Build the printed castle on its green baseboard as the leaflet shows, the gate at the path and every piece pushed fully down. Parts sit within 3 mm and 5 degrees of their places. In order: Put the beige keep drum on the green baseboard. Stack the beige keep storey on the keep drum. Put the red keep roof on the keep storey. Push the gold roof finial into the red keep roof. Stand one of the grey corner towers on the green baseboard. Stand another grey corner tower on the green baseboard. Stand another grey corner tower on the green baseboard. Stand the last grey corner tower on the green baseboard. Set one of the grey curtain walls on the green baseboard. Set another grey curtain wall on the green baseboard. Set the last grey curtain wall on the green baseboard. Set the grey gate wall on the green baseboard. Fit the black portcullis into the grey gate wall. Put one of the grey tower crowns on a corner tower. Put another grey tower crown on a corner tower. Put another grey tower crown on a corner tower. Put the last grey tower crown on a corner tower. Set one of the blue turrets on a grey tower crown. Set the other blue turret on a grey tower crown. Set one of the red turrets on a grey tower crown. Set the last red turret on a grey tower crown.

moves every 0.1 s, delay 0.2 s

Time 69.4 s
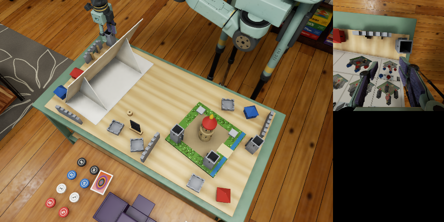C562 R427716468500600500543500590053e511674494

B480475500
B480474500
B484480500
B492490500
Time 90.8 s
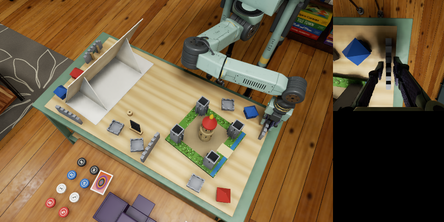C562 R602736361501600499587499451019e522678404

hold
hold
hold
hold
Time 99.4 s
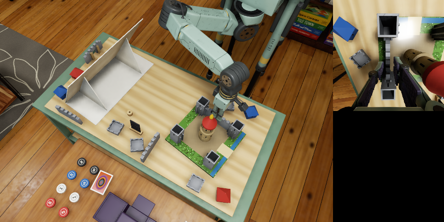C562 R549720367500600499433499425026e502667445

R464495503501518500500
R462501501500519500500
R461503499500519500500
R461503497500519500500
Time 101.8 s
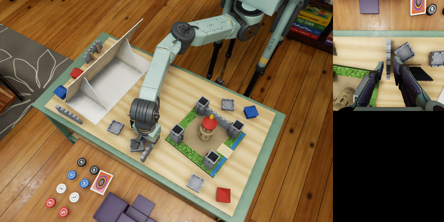C562 R479727336500600500413500550026e509677421

hold
R500504500
R501509500
R501516500501500500500
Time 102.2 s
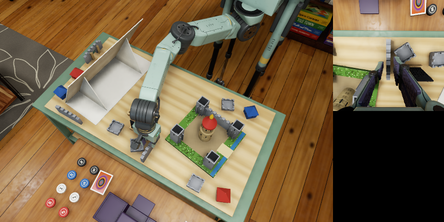C562 R479728336500600500413500550026e508677422

R500520500
R500517499
R500511500
R500505500
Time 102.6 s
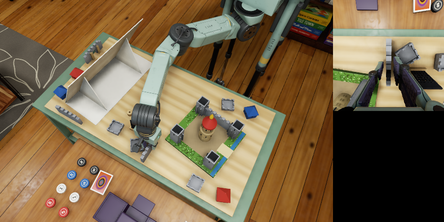C562 R479735336500600501413500550026e507680422

hold
R500500500
R500500500500500500475
hold
hold
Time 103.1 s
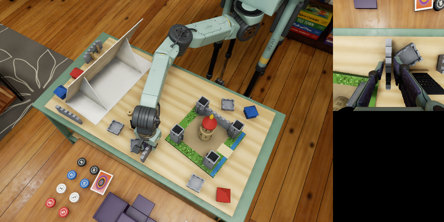C562 R479737337500600501413500550025e507681422

hold
hold
hold
hold
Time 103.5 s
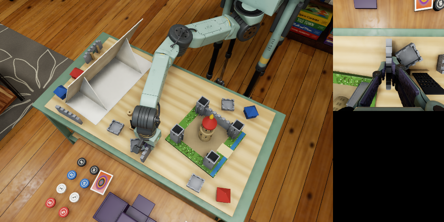C562 R479737337500600501413500550012e507681422

hold
hold
hold
R500493500
R501485500
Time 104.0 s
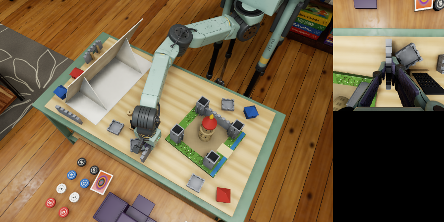C562 R479737336500600501413500550011e507681422

R506474500499495500500
R511465500500490500500
R519457499500483500500
R526454498500477500500
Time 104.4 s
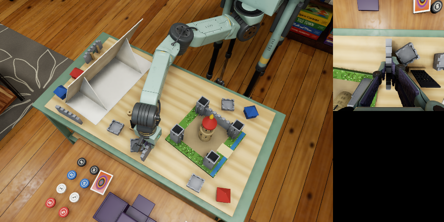C562 R481728336500600500411500545011e509676422

R529459499500473500500
R529467499500472500500
R531476498501470500500
R535480498501468500500
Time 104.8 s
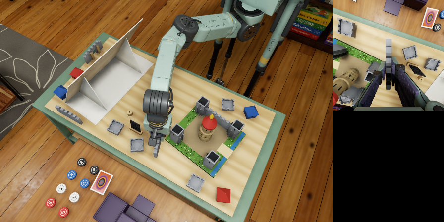C562 R492710336499600500401500511011e512668422

R536482498500468500500
R535483498500468499500
R534491498500468499500
R533500498500469500500
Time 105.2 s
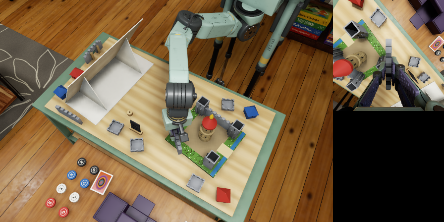C562 R508701335499600500407499463011e514664422

R527513499500475500500
R520523499500481500500
R510522499500490499500
R504514500500497499500
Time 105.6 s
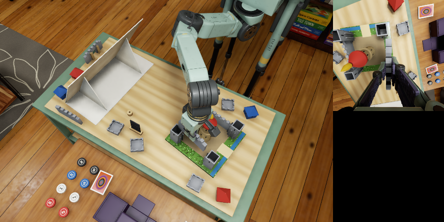C562 R521703334499600499431499427011e513666422

R501508500
R500504500
hold
hold
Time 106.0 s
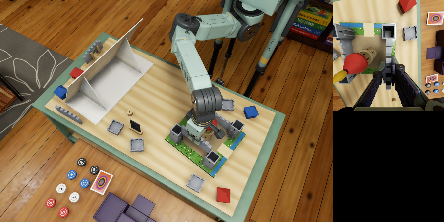C562 R523709334500600499436499424011e512668422

R500500500
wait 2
R500501500
R500503501
R500504501501500501500
R500505501
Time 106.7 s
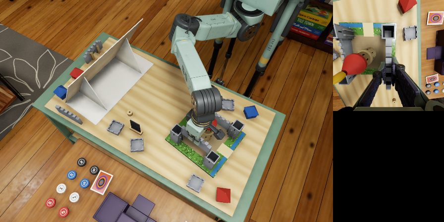C562 R523710334500600499435499424011e512668422

R500505500
R500505500
R500505500
R500506500
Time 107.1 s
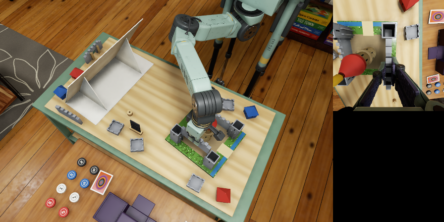C562 R523712334499600500435499424011e511669422

R500506500
R500505500
R500504500
R500505500
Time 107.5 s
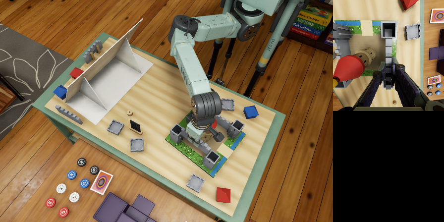C562 R523715334499600500435499424011e511670422

R500506500
R500506500
R500505500
R500505500
